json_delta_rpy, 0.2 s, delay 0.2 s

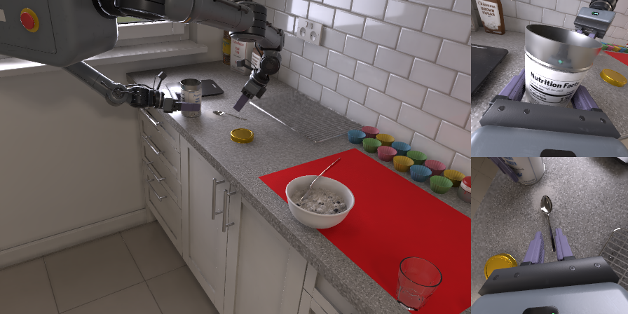R 600 -251 965, -5 50 -87, 100 9 -1, 26. L 564 -81 954, 64 -75 -18, -76 -65 0, 81. Base. Camera -719 -775 1581, 80 32 -51, 40 -92 5

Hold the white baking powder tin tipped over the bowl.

{"left": {"position": {"x": 4.5, "y": 1.3, "z": 19.1}, "rotation": {"roll": 2.7, "pitch": -2.0, "yaw": 0.1}, "grip": 0.75}}
